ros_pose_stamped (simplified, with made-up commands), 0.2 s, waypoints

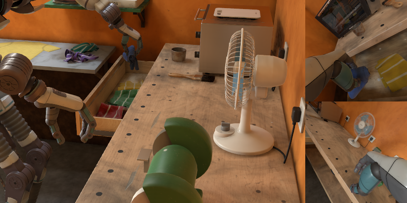R 532 -567 1003, 8 4 -100, 90 42 9, 43, tips 21 26 153, 30 90 155, 6 90 155. L 421 648 851, -7 11 -99, -96 -28 4, 18, tips 22 -40 152, 30 -78 154, 6 -78 154. Base. Camera 956 -1598 1614, -16 89 -42, 98 18 1
right_pose: {position: {x: 0.5324, y: -0.5670, z: 1.0031}, orientation: {x: 0.536, y: 0.843, z: 0.037, w: 0.022}}
right_gripper: {position: 0.0433}
right_thumb: {thumb_x: 0.0209, thumb_y: 0.0262, thumb_z: 0.1534}
right_index: {index_x: 0.0299, index_y: 0.0896, index_z: 0.1546}
right_middle: {middle_x: 0.0058, middle_y: 0.0903, middle_z: 0.1547}
left_pose: {position: {x: 0.4215, y: 0.6477, z: 0.8511}, orientation: {x: -0.797, y: 0.600, z: 0.063, w: 0.023}}
left_gripper: {position: 0.0175}
left_thumb: {thumb_x: 0.0216, thumb_y: -0.0401, thumb_z: 0.1523}
left_index: {index_x: 0.0299, index_y: -0.0783, index_z: 0.1538}
left_middle: {middle_x: 0.0057, middle_y: -0.0778, middle_z: 0.1541}
base: {forward: 0.0000, left: 0.0000, turn_left: 0.000}

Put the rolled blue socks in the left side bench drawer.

right_pose: {position: {x: 0.5320, y: -0.5670, z: 1.0032}, orientation: {x: 0.536, y: 0.843, z: 0.037, w: 0.022}}
right_gripper: {position: 0.0437}
right_thumb: {thumb_x: 0.0211, thumb_y: 0.0265, thumb_z: 0.1534}
right_index: {index_x: 0.0299, index_y: 0.0897, index_z: 0.1546}
right_middle: {middle_x: 0.0058, middle_y: 0.0897, middle_z: 0.1547}
left_pose: {position: {x: 0.4210, y: 0.6527, z: 0.8351}, orientation: {x: -0.797, y: 0.600, z: 0.062, w: 0.024}}
left_gripper: {position: 0.0136}
left_thumb: {thumb_x: 0.0221, thumb_y: -0.0426, thumb_z: 0.1517}
left_index: {index_x: 0.0298, index_y: -0.0766, index_z: 0.1533}
left_middle: {middle_x: 0.0058, middle_y: -0.0766, middle_z: 0.1538}
base: {forward: 0.0000, left: 0.0001, turn_left: 0.000}
